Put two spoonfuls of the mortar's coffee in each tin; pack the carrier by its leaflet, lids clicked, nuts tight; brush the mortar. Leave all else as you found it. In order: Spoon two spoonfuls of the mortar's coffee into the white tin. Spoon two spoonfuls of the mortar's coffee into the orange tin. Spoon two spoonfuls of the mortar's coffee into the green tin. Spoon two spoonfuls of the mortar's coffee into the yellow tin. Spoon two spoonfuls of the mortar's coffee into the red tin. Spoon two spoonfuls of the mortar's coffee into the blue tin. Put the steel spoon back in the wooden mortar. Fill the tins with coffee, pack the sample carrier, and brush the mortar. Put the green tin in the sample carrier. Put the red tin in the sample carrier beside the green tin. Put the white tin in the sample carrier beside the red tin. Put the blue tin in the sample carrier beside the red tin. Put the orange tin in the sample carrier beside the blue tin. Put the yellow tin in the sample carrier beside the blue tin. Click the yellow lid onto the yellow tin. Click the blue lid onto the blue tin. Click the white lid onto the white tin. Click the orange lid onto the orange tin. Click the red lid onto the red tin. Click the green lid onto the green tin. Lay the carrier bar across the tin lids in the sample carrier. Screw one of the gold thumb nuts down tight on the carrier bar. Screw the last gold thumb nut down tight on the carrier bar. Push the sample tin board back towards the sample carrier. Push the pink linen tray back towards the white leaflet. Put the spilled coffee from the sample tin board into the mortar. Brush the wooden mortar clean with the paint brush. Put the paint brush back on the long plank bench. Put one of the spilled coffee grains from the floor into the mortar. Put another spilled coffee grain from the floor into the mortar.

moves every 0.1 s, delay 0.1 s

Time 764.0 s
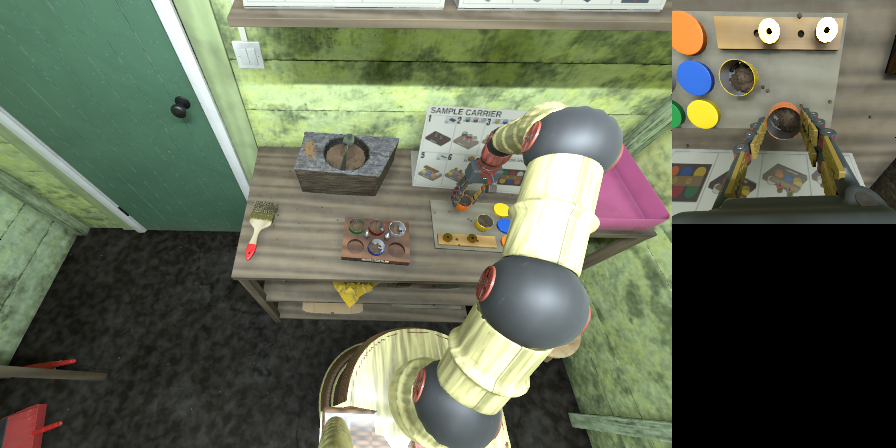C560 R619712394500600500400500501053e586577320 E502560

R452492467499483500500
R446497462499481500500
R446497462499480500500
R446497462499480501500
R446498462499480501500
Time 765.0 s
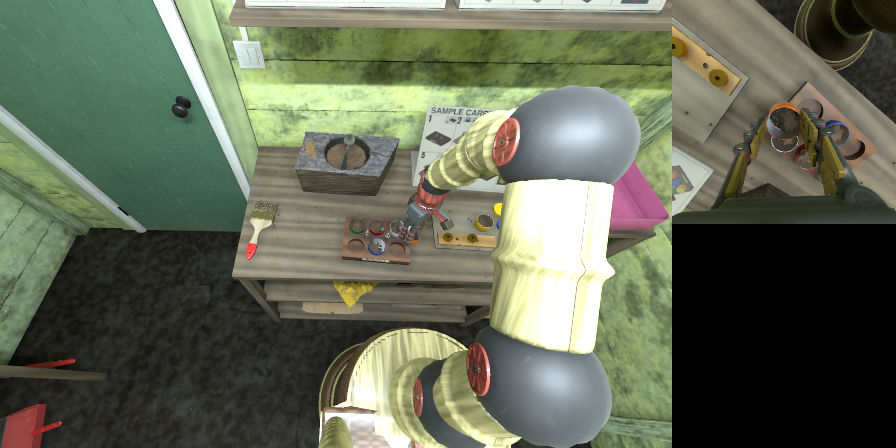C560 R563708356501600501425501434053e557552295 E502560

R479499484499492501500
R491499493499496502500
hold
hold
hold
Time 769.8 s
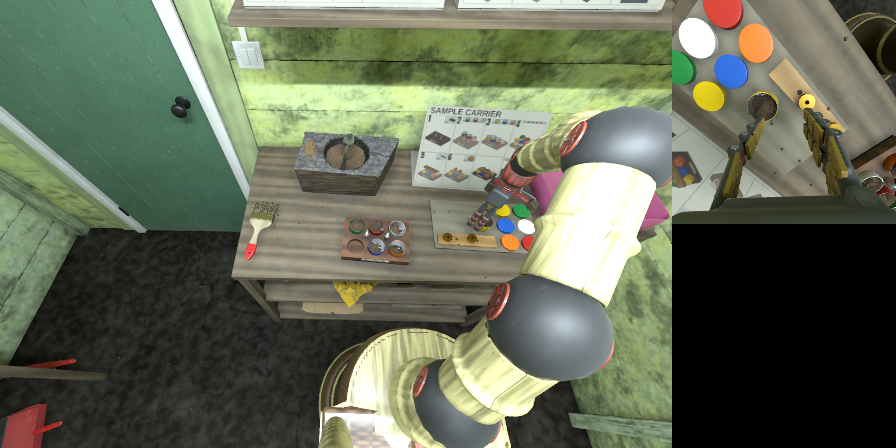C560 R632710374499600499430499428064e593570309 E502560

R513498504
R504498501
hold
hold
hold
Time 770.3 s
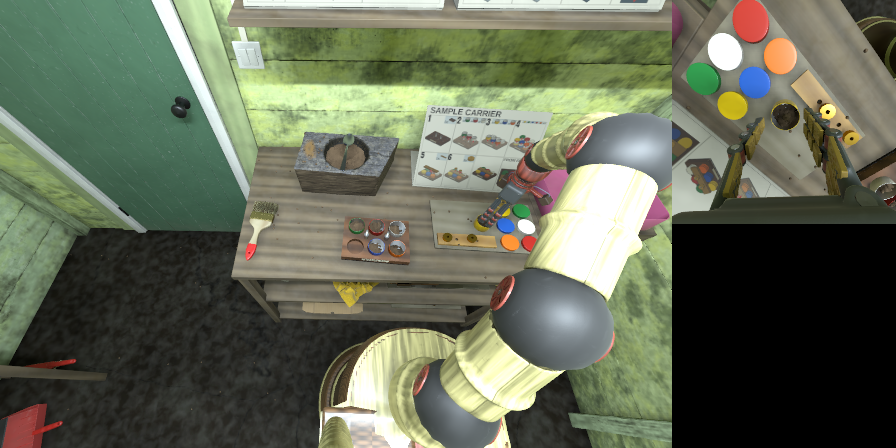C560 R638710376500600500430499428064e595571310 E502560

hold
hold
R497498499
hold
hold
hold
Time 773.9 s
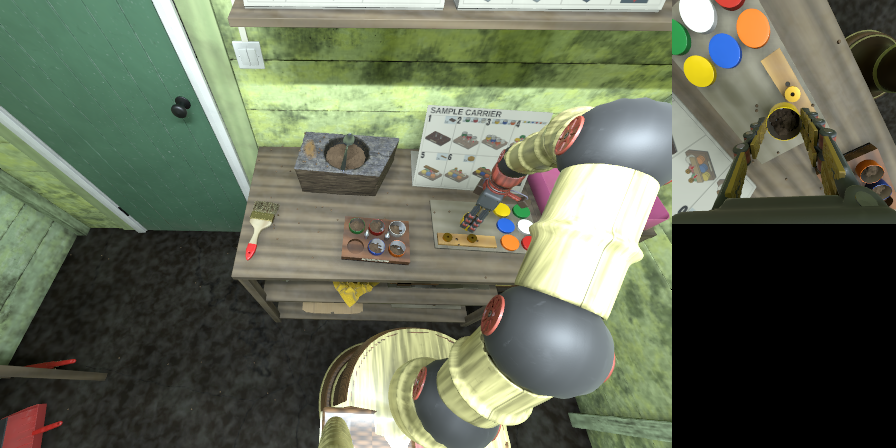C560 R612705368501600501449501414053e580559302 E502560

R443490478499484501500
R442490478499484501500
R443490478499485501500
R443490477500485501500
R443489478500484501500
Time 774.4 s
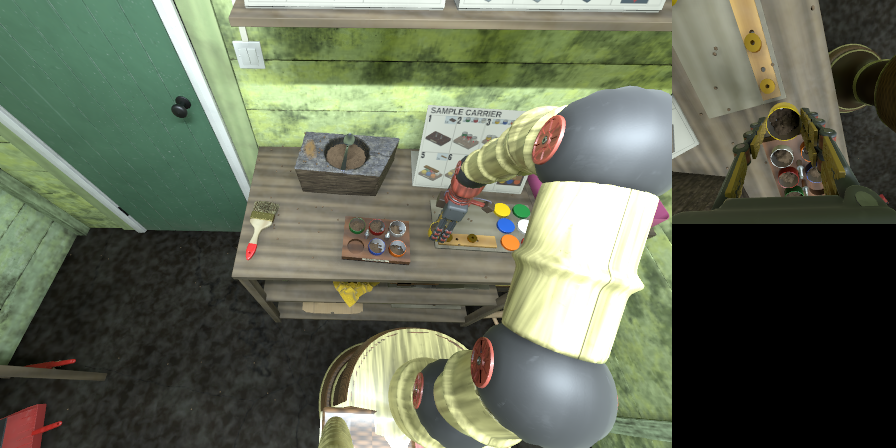C560 R581701356501600501476501403053e564550291 E502560

R443490479499484501500
R443492481499484502500
R444496486499484502500
R444501492499485502500
R445508501500485501500
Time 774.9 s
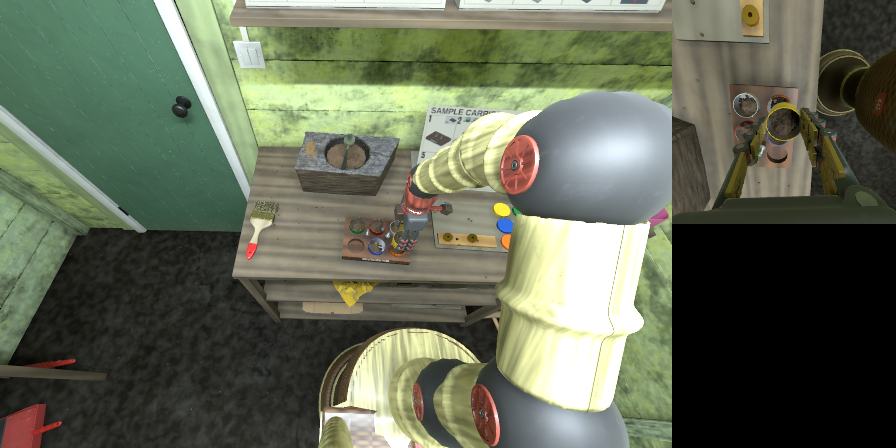C560 R553698349502600500503500400053e553546285 E502560

R446514508500485501500
R449517512500486502500
R454517513500487502500
R466513510500491502500
R479507507501494502500
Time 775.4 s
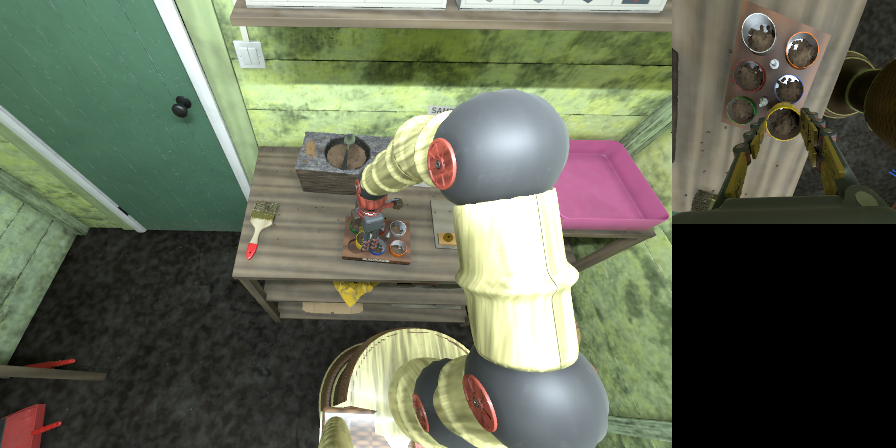C560 R525707353501600499530499405053e539552294 E502560

R491502503
hold
hold
hold
hold
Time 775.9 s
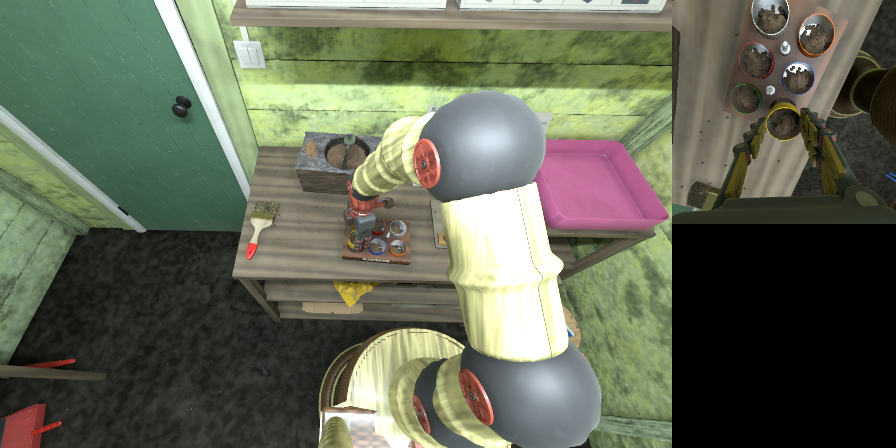C560 R523708355500600500532501405053e538553295 E502560

hold
R502498500
R503498500
hold
hold
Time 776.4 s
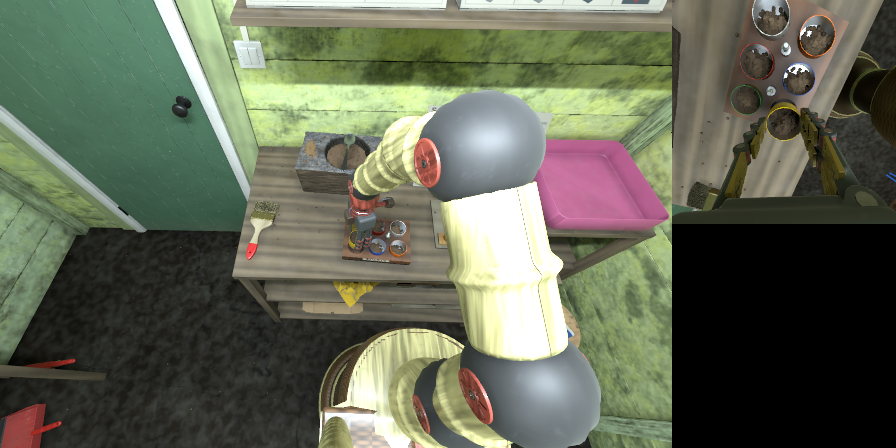C560 R523708355500600500532500405053e538553295 E502560

hold
R501504499499500499500
R501510499498500499500
R501513500
R501513500
R501512499
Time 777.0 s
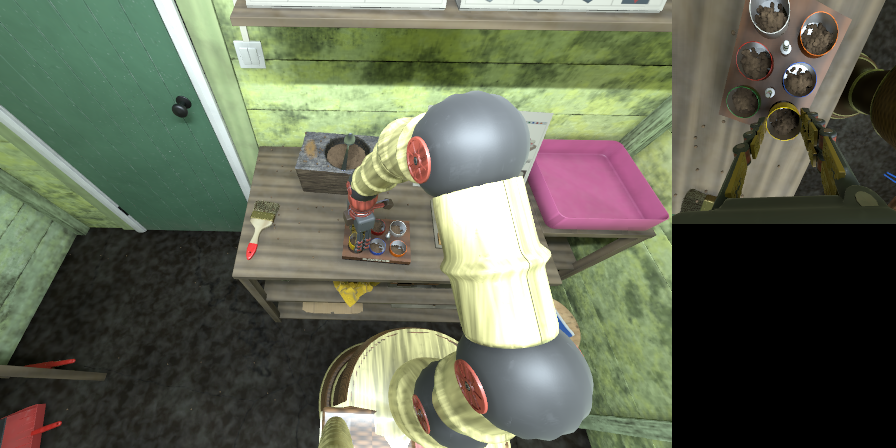C560 R523713355501600498532498405053e537557300 E502560

R501511498
R501509499
R502509498
R502505499
R502501499500500499500
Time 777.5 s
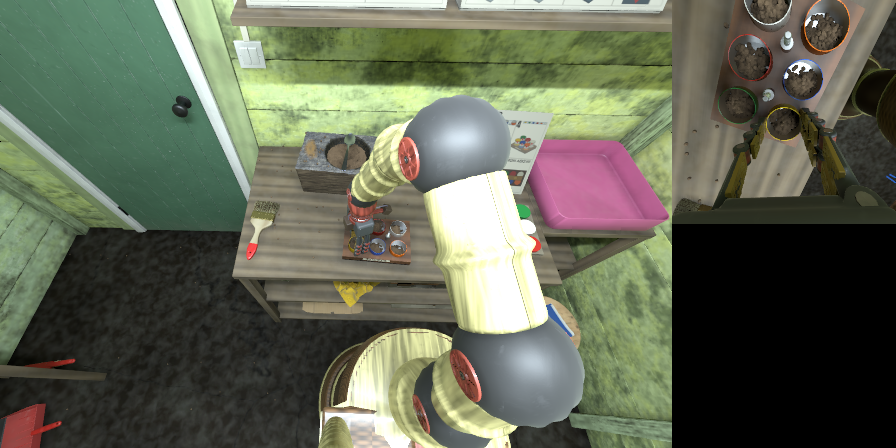C560 R523719355500600498532498405053e537560303 E502560

hold
hold
R502498499500500500510
hold
hold
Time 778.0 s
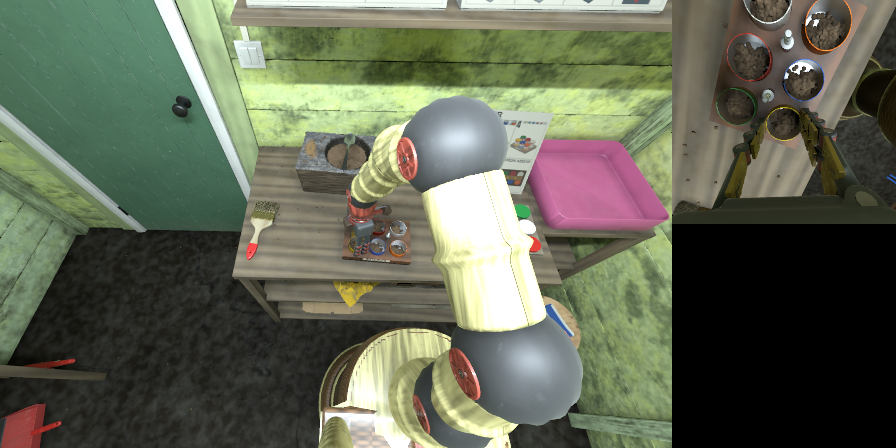C560 R523719355500600499532498405053e537560303 E502560

hold
hold
hold
R501497499
R500490499
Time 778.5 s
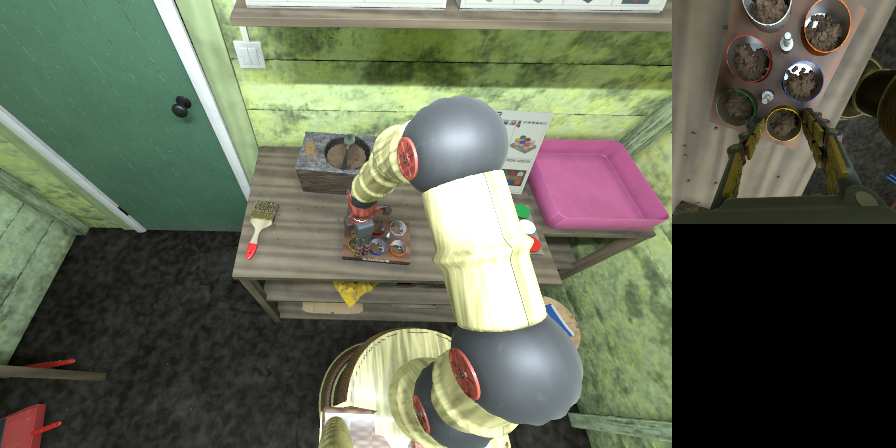C560 R523719355501600498532498405064e536560303 E502560

R502480499
R507467501500503500500
R515459503500508500500
R529462506500515500500
R541471511500522500500
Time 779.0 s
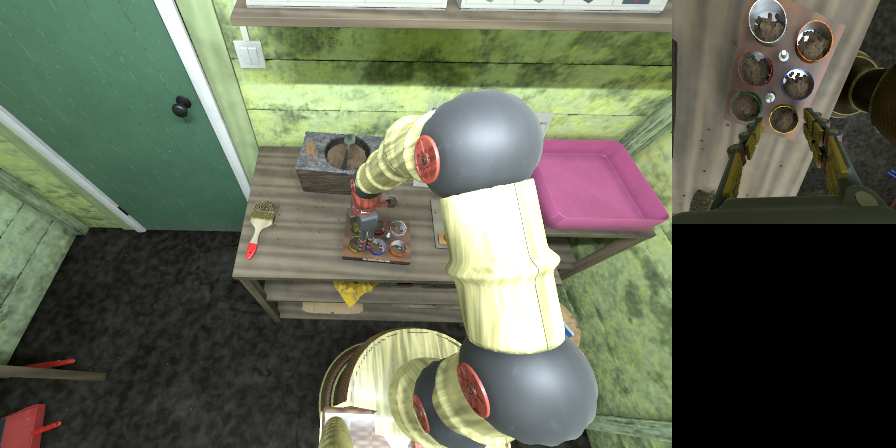C560 R527707356501600499527499404064e540553296 E502560

R553487515499528499500
R560500517499531499500
R562506517500533499500
R563506517500534499500
R563505516500534499500
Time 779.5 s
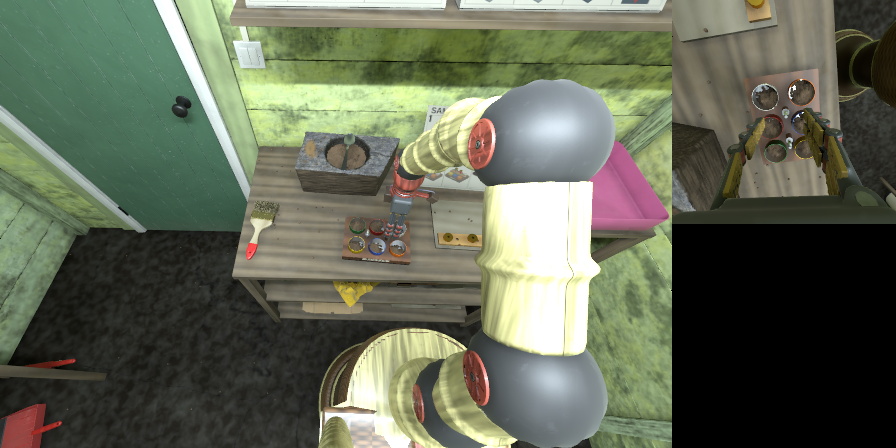C560 R557702365500600498469498405064e556553298 E502560

R563506516501533499500
R563507516501533498500
R563507517500533498500
R563506517500533498500
R563506517501534498500
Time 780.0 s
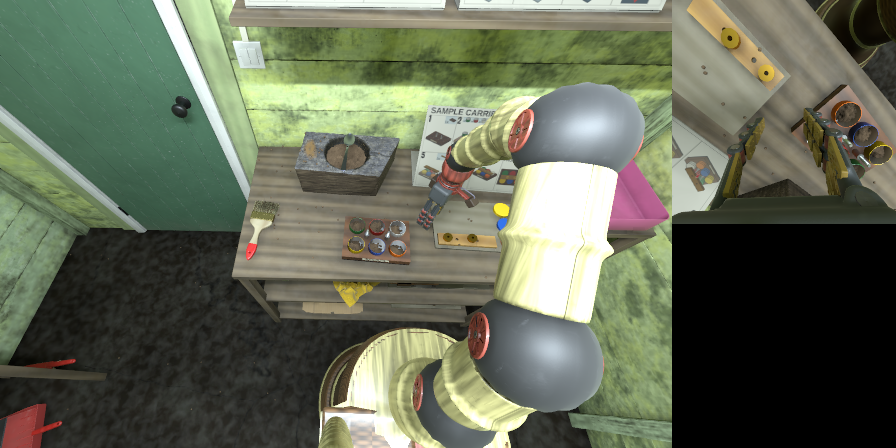C560 R591705374499600498419498441064e572560307 E502560

R563506517501534498500
R563506516501533499500
R562507516501533499500
R562507517500534499500
R562506517500534498500
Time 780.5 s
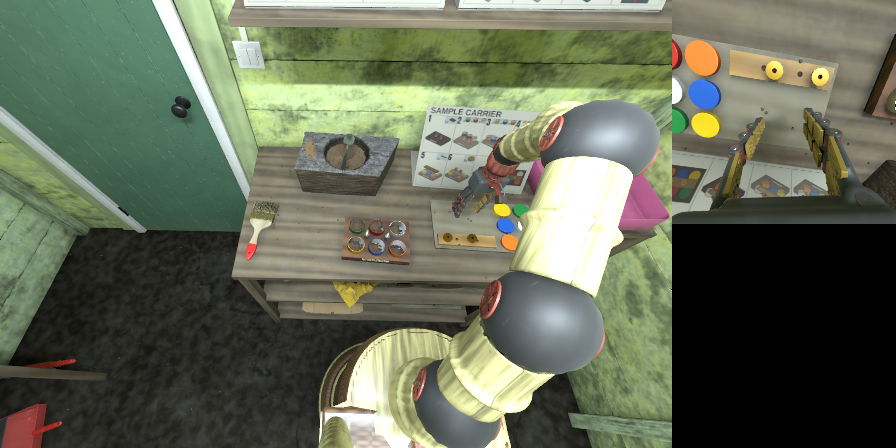C560 R624709383499600499400499500064e590572314 E502560

R561506517501533498500
R558506516501531498500
R553505514501529499500
R539503510501522499500
R524502506501513498500
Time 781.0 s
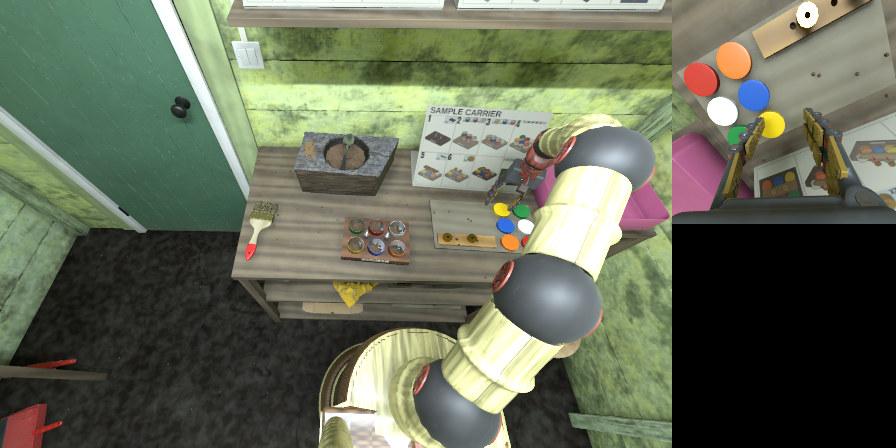C560 R653713391499600499414499552064e603585318 E502560

R510499503500506498500
R502498500
hold
hold
R499499499501500500500
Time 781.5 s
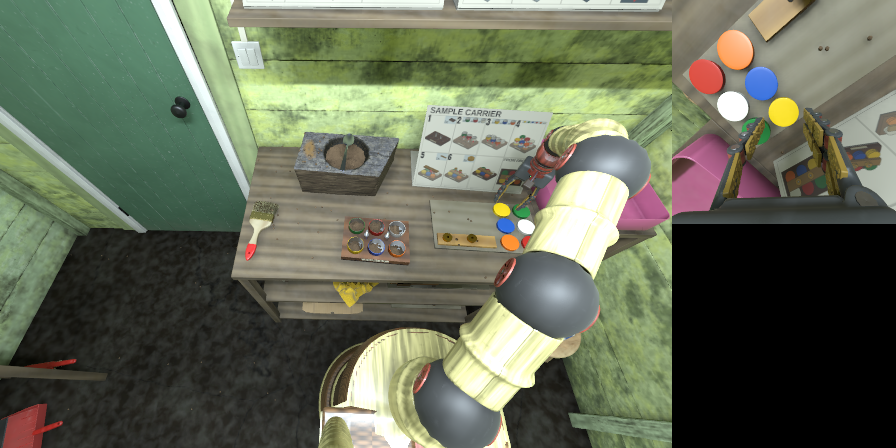C560 R660713392500600499421501562064e606589320 E502560

hold
R499502498500500500504
R498507497
R498514497
R499517497
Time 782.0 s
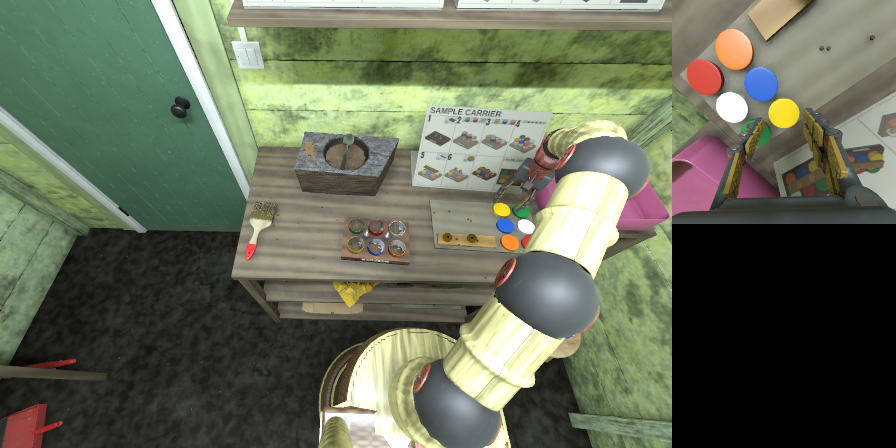C560 R660716392500600500422500562064e607591320 E502560

R499517498501500500500
R499513499
R499508498
R499502499
hold
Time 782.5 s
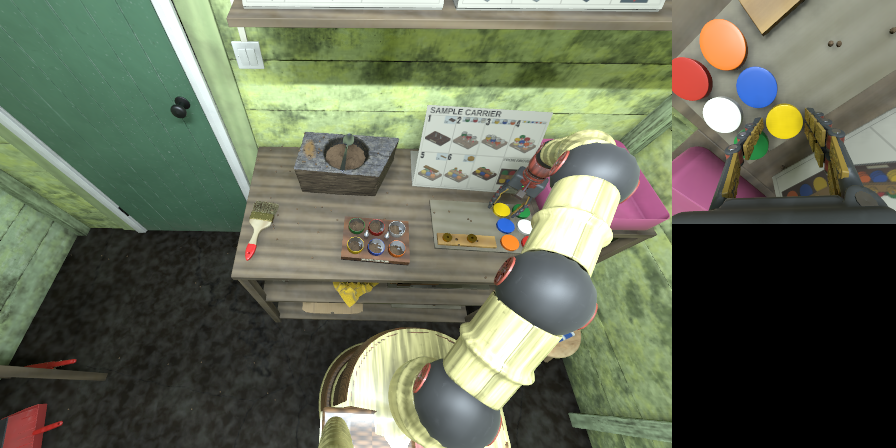C560 R659725391500600500422500562068e608595321 E502560

hold
R499498499
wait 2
R498498498
hold
R498497499
hold
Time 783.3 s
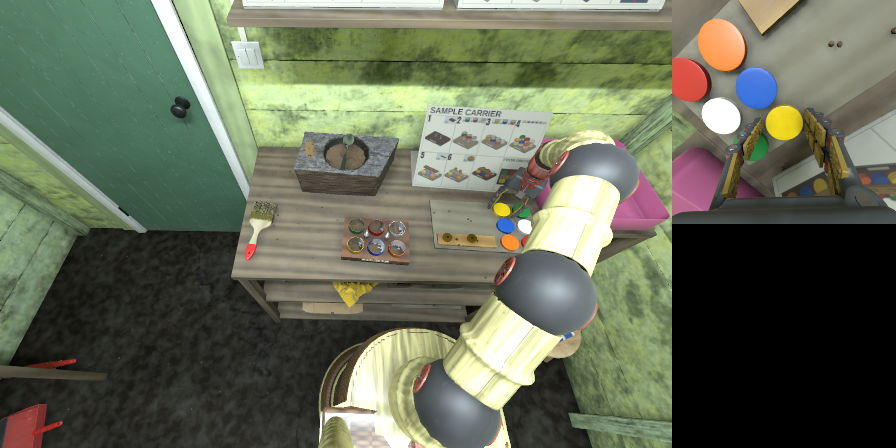C560 R659724391500600500421500562068e608594321 E502560

hold
R499498499500500500477
hold
hold
hold
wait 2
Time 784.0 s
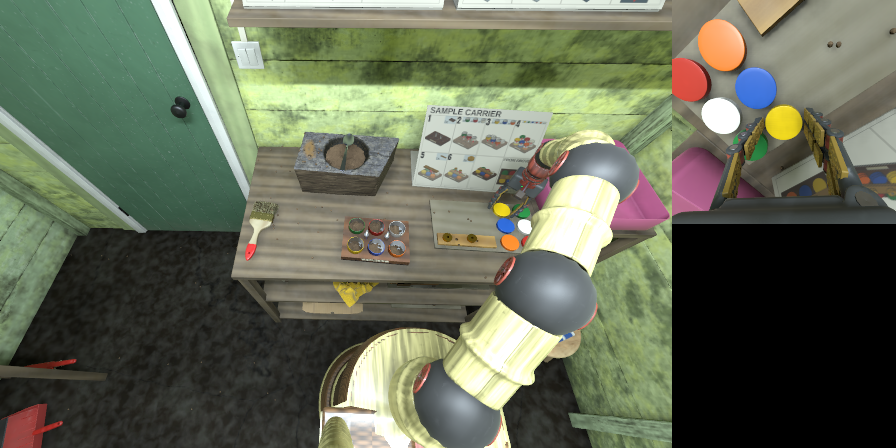C560 R659724392500600500421500562063e608594321 E502560

hold
hold
hold
hold
R499497499
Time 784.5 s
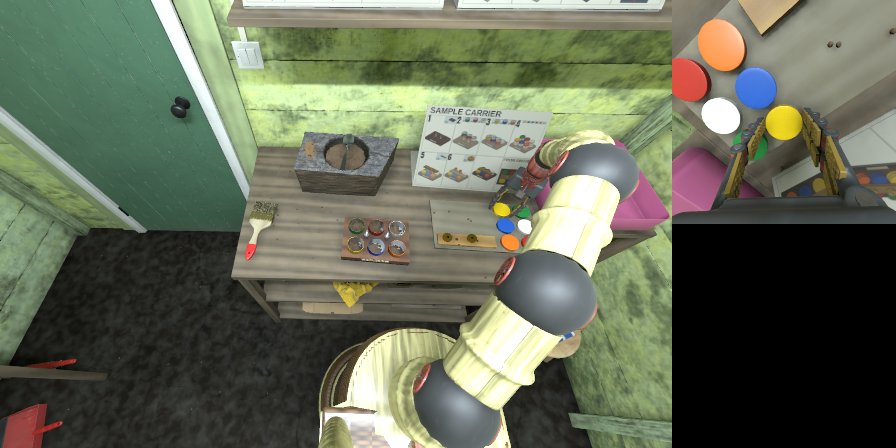C560 R659724392500600500421500562059e608594321 E502560

R499491498
R498483498
R492475497
R482472495
R464477490
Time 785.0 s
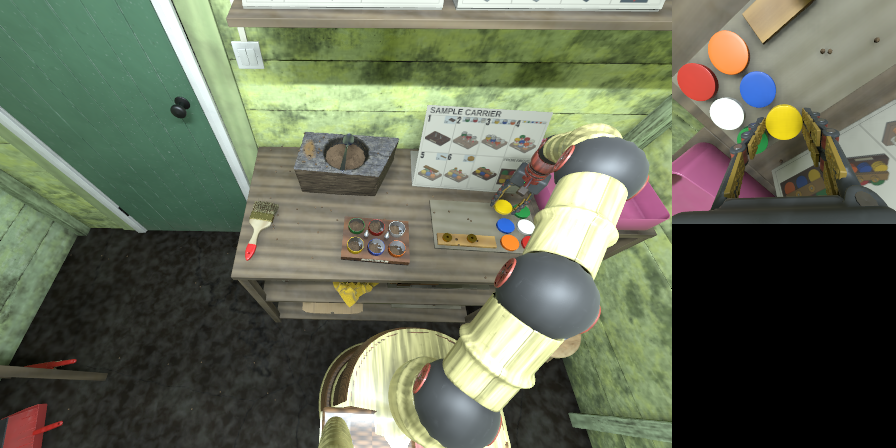C560 R657717391500600501421500562059e606590319 E502560

R448485486499501500500
R441489485499502500500
R441488485
R442489484499501501500
R442489484500502501500
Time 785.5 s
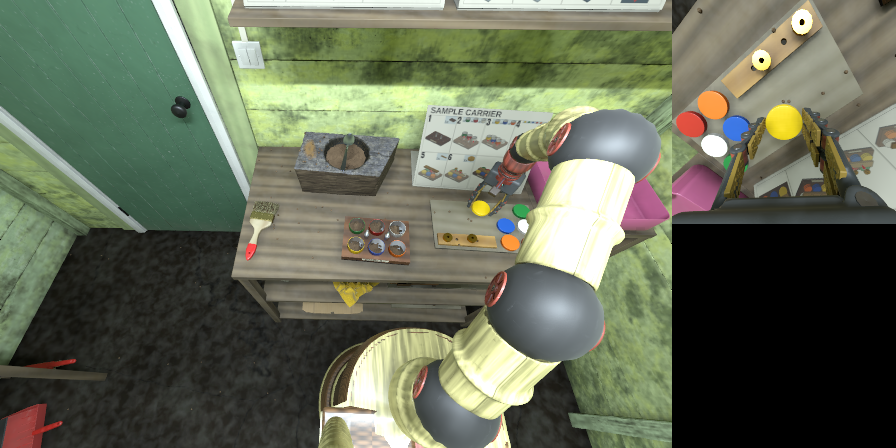C560 R626709383501600500423501564059e588570313 E502560

R441490484
R441491484499501501500
R441492485499501501500
R441493485
R441494485500502501500
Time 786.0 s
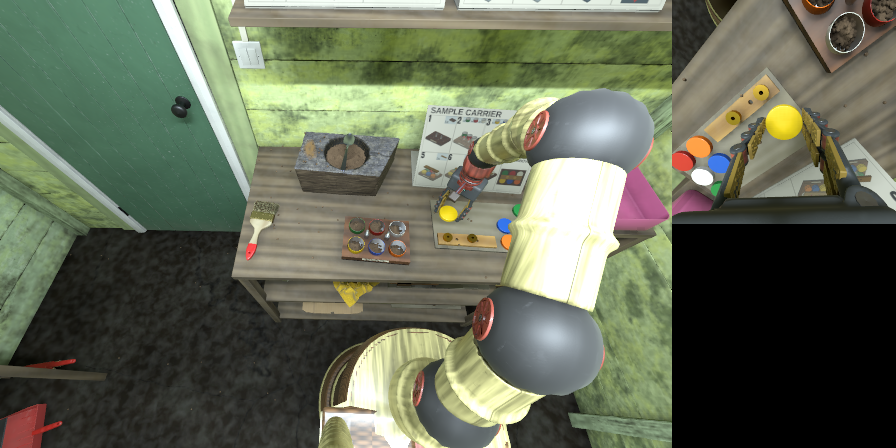C560 R594705376501600500424501565059e571560306 E502560

R442495484
R442497484499501502500
R441497485499501502500
R441498485500502501500
R441499484
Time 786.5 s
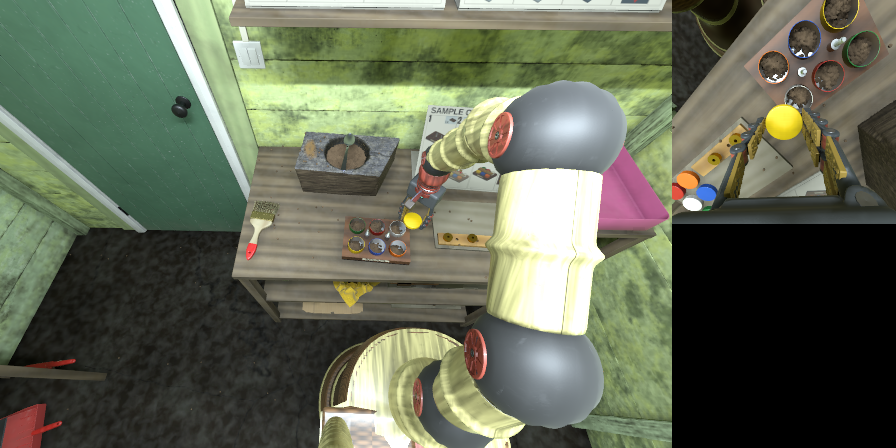C560 R566704369501600500426501567059e559555301 E502560

R442500484500501501500
R442500486500501502500
R445500486499501502500
R451500487
R465499490500501501500
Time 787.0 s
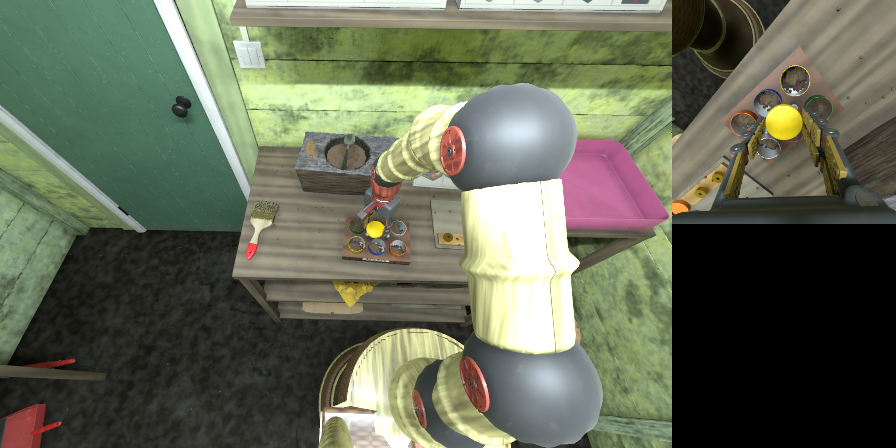C560 R533705361501600500428501569059e543552296 E502560

R479499494
R491499497
R498499499
hold
hold
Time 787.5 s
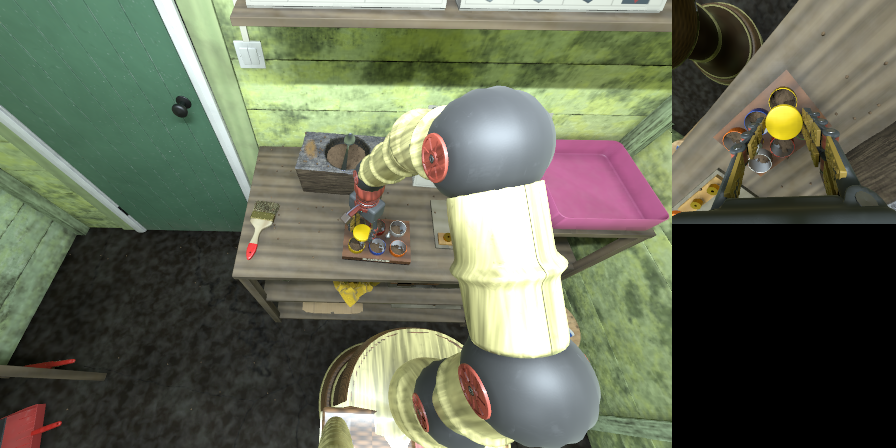C560 R527705359500600500428500569059e540552296 E502560

hold
hold
hold
R502498499
hold
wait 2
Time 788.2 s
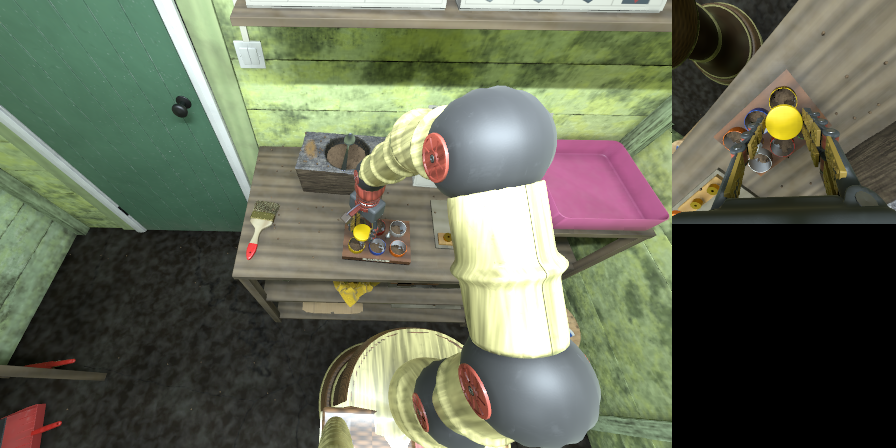C560 R527705359501600500428500570059e540552296 E502560

R498501494496500504500
R494504490493500508500
R495511492492500508500
R497517495493500507500
R499517498
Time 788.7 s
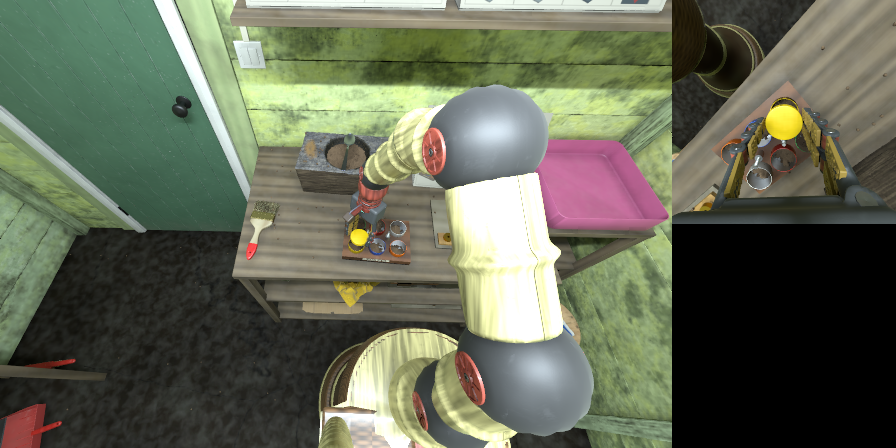C560 R525710356490599489428500570059e542557302 E502560

R500512498
R501507497
R500504498
R499502498
R497500497
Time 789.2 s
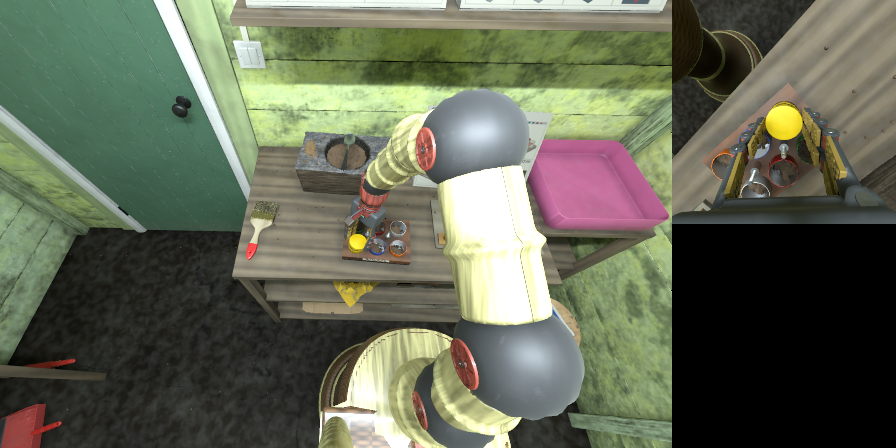C560 R524715356489599489428500570059e541559305 E502560

R498499496
R500499495502500499500
R500500496504500496500
R499500497506500494500
R500501498506500493500
